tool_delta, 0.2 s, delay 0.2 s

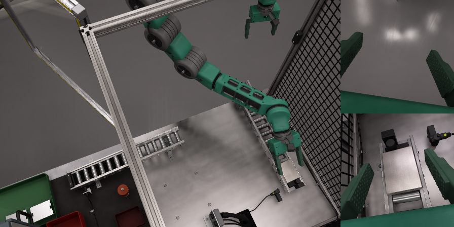R 451 1299 350, 30 64 -70, -92 0 -39, 81. L 367 1188 913, 5 99 -14, -99 4 -11, 104. Base. Camera 1387, -1 91 41, 100 2 0

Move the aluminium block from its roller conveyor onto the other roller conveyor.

R486500524501500500487 L500500500 B500500500
